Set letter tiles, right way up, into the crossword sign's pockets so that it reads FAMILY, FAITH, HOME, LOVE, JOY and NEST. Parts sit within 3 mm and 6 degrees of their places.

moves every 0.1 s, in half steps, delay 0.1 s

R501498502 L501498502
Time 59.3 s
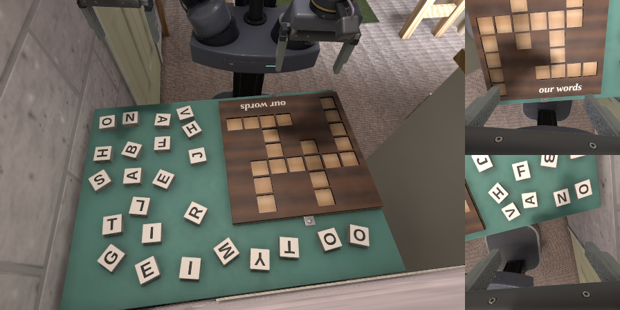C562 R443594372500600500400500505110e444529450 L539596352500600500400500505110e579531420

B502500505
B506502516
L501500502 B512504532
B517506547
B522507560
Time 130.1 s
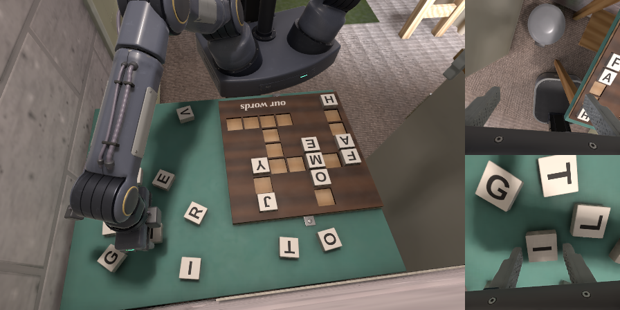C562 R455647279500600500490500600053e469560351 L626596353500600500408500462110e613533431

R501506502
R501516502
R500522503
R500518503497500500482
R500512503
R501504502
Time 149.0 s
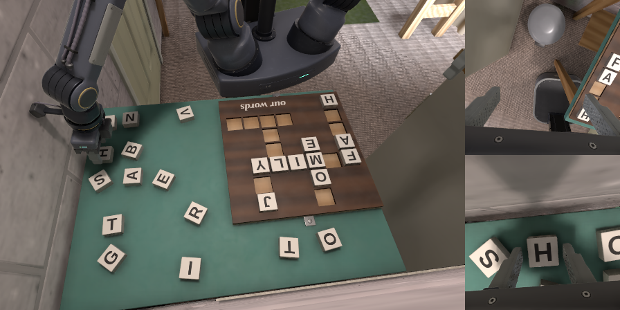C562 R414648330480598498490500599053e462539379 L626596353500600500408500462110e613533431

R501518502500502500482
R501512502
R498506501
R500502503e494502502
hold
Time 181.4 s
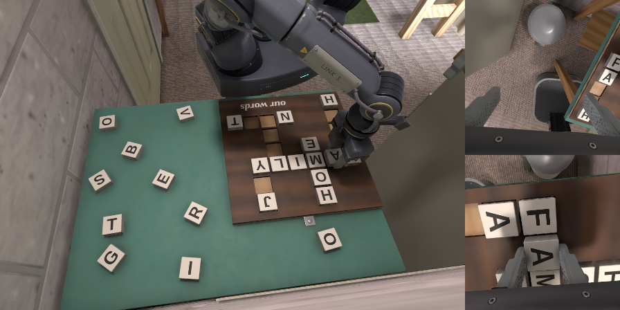C562 R568647327500600500512500401041e502553354 L627596354500600500408500462110e613533431

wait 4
R496500501
hold
hold
hold
R500502503
R501506502500498500500
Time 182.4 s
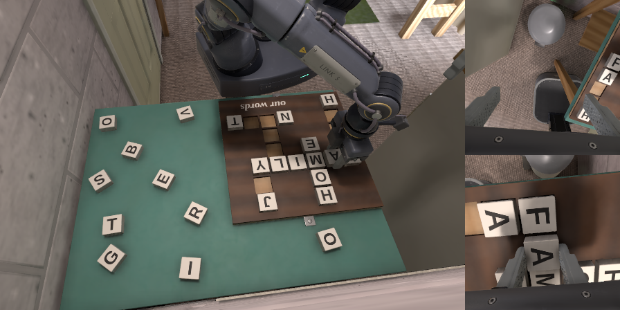C562 R567647327500600500512500401041e502553354 L627596354500600500408500462110e613533431

R498510501
R498512501
R498508501
hold
hold
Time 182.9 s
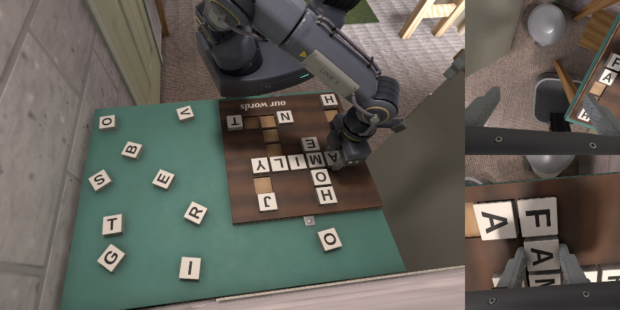C562 R567649327500600500512500401041e503554353 L627596354500600500408500462110e613533431

R498500501500500500512
hold
hold
hold
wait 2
R500480503
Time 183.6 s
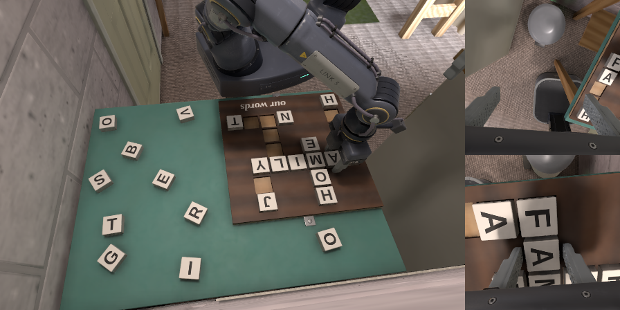C562 R567650327500600500512500401053e503555353 L627596354500600500408500462110e613533431

R499464498
R496458485
R492466468500498500500
R486474436502494499500
R481480407502492499500
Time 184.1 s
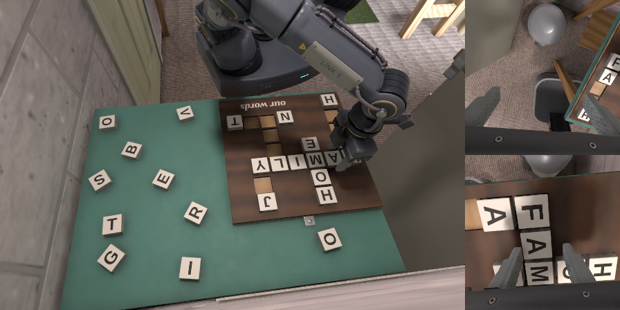C562 R566642322500600500514500401053e501554353 L627596354500600500408500462110e613533431

R475490391500492500500
R476496385500492500500
R476500385500492500500
R474504387497492500500
R477512397497492500500
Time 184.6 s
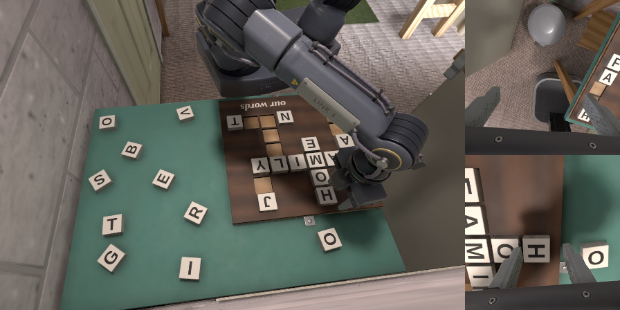C562 R560640293500600501521501402053e505568344 L627596354500600500408500462110e613533431

R481520414499492498500
R486528439
R490532466
R497522487
hold
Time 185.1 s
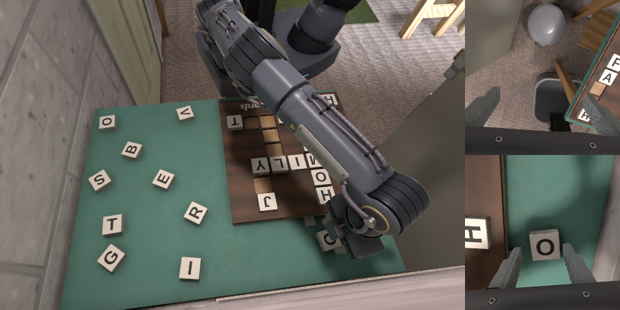C562 R556647276501600501525501403053e511581339 L627596354500600500408500462110e613533431

hold
R500498503498500501500
hold
R498506501
R498514501498498501500
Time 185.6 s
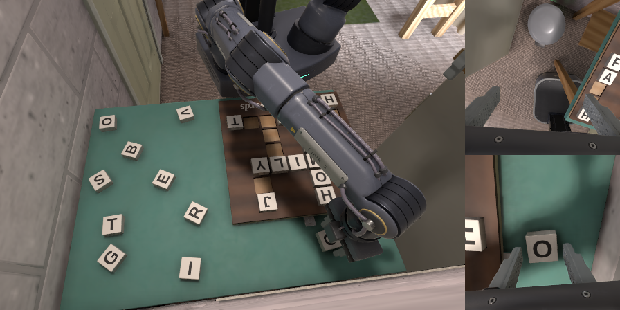C562 R557647276500600500525500403053e511581339 L627596354500600500408500462110e613533431

R497520503
R498518504500500500482
R498512501
R500506503
R500502503
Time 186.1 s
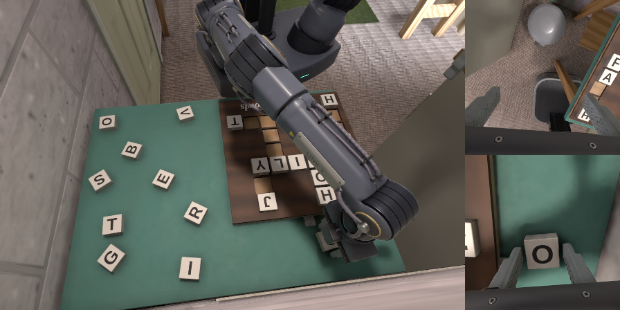C562 R556652276500600500526500403053e511582339 L627596354500600500408500462110e613533431

hold
hold
hold
R498498501500500500492
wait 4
R500498503
hold
hold
R498478504497500500500
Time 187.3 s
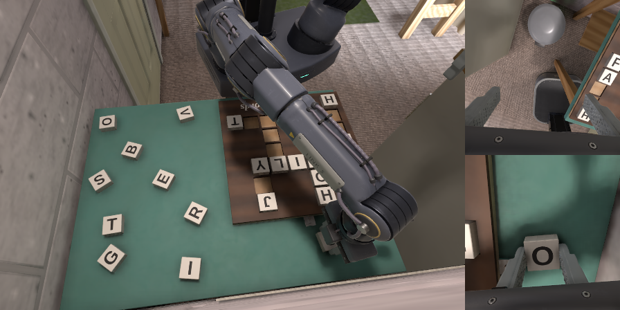C562 R556652276500600500526500403041e511582339 L627596354500600500408500462110e613533431

R497456505
R492442509499510498500
R483446517500522500500e478470508
R466456531500542500500
R453468544500560500500
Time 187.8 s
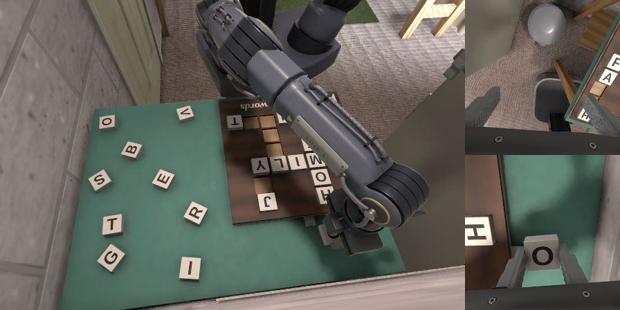C562 R553640279500600499510499400041e505573341 L627596354500600500408500462110e613533431

R445480550502572499500
R444490551502576499500
R444498551502576499500
R442498553501576502500
R442498553501578502500
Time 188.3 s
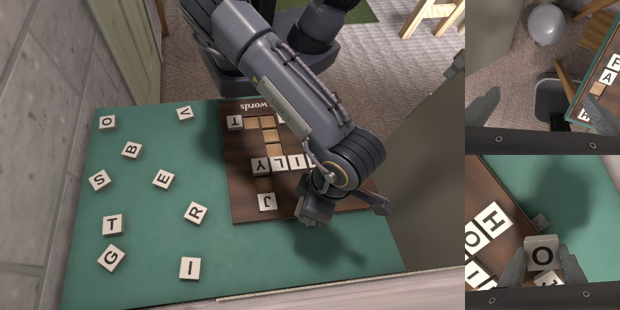C562 R539638292500600499446499416041e491556350 L627596354500600500408500462110e613533431

R444498551500576500500
R442500553500576500500
R447502552500574500500
R450510549500570500500
R456516541500560500500e478480523
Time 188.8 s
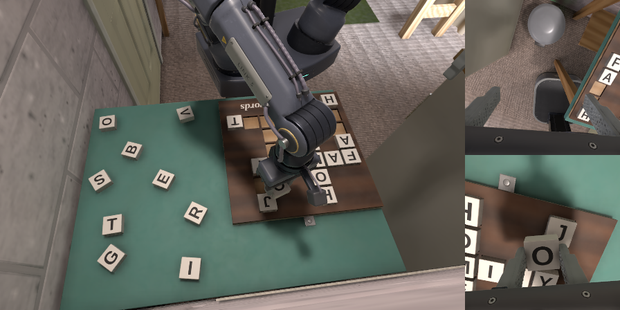C562 R525639305499600499405499468041e483545362 L627596354500600500408500462110e613533431

R470524527502540499500
R483528517500522500500
R494530508500508500500
R498524504
R498514501
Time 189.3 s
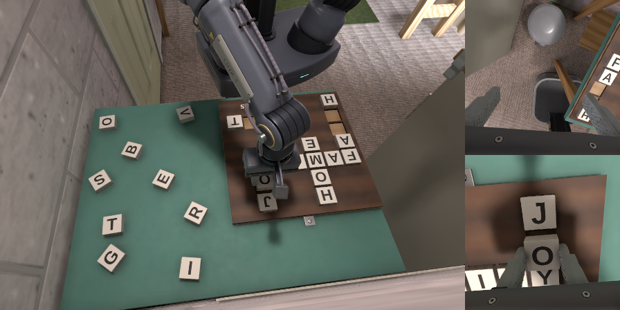C562 R520646309499600500401499488041e481545362 L627596353500600500408500462110e613533431

hold
hold
R501498502
hold
hold
R501498502
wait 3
R500502500
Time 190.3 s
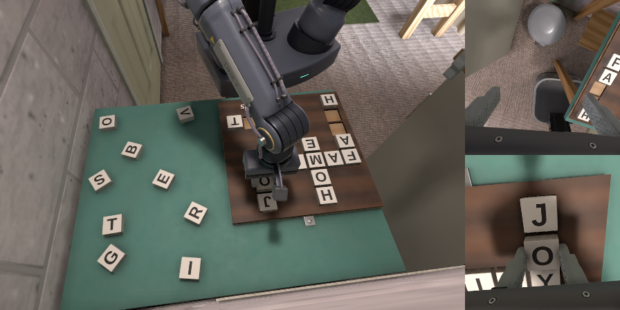C562 R521647309499600500401499487041e481545362 L627596354500600500408500462110e613533431

R500508500500502500500
R500512500
R500512503
R500508503
hold
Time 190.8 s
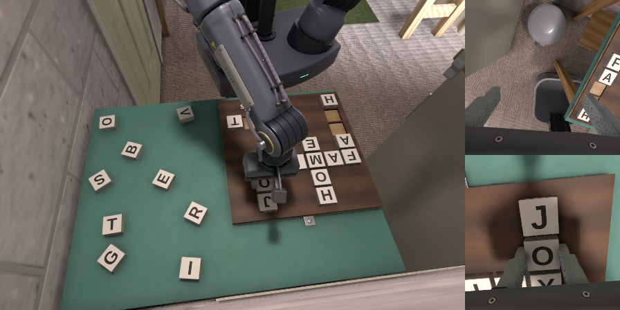C562 R521649309499600500401499488041e482546361 L627596354500600500408500462110e613533431

hold
hold
hold
R498500501500500500512
hold
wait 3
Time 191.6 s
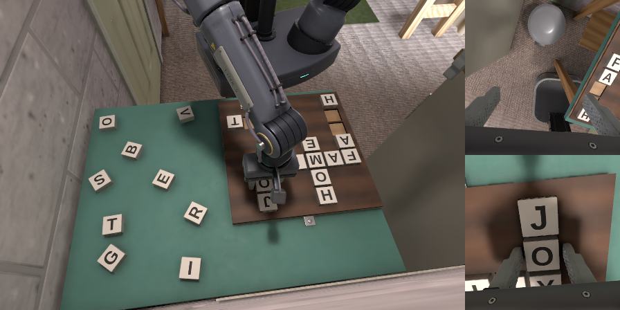C562 R521650309500600500401500488053e482546360 L627596354500600500408500462110e613533431

hold
R501480502
R500462500
R490458490497500500500
R477466475496502498500
R455474449494506499500
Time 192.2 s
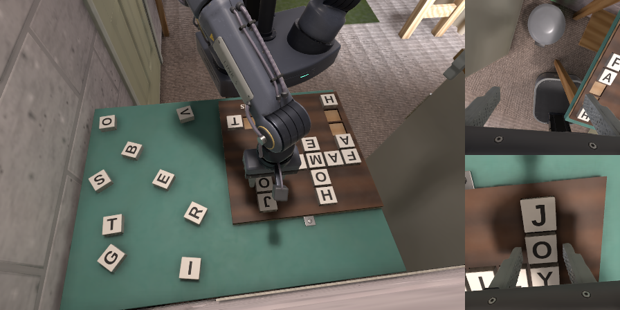C562 R519643307500600499401499488053e480544363 L627596354500600500408500462110e613533431

R439480429492508499500
R424488415489510499500
R424494415489510499500
R422496411487510500500
R423498410487508500500
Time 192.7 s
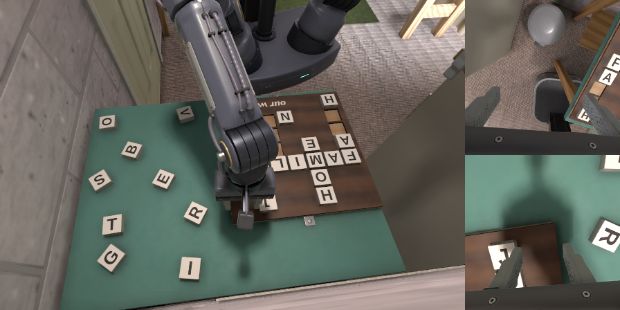C562 R502640287500600491400500496053e476549359 L627596353500600500408500462110e613533431

R422500411487508500500
R423504413489510499500
R432510424490508500500
R440518430490508500500
R459528453493506501500
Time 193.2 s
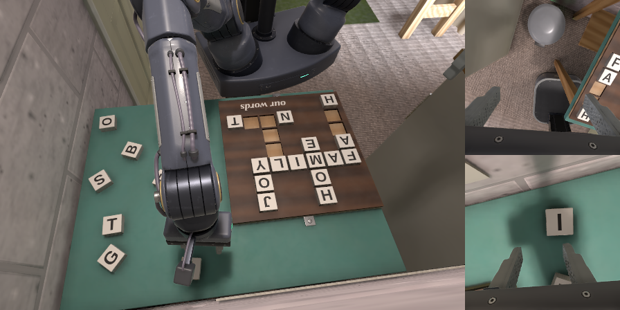C562 R483641265499598482400500504053e473561349 L627596353500600500408500462110e613533431

R480532475
R494520492
R500504500497500500500
hold
R500496503498500501500
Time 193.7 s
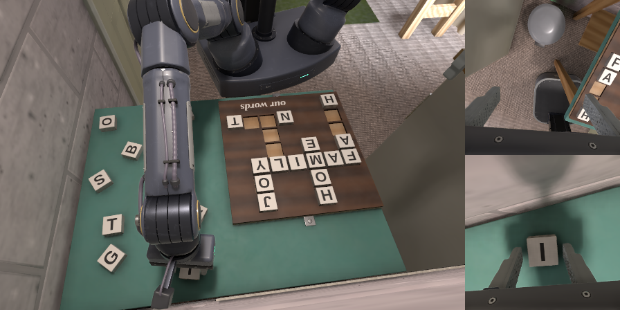C562 R478647260499598479400500506053e472565347 L626596353500600500408500462110e613533431

R501498502
R501500502
R503506503
R501514504
R501520504
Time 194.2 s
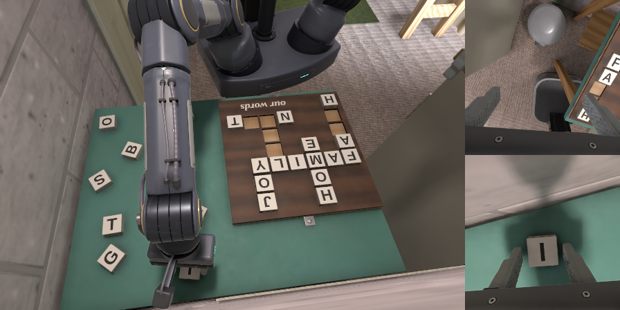C562 R479648260498598479400500506053e472566347 L627596353500600500408500462110e613533431

R500518503500500500482
R501512502
R501506502
hold
hold
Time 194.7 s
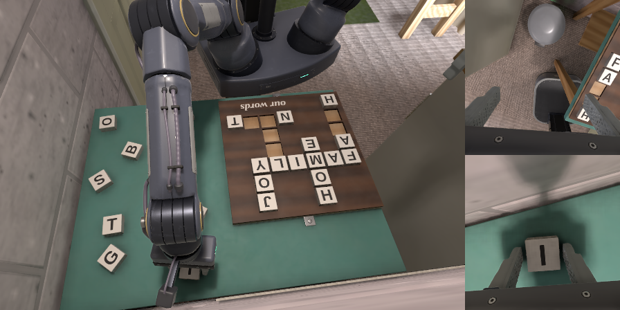C562 R479651260498598479400500506044e472567346 L627596353500600500408500462110e613533431

hold
hold
R498498501500500500492
hold
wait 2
R503478503
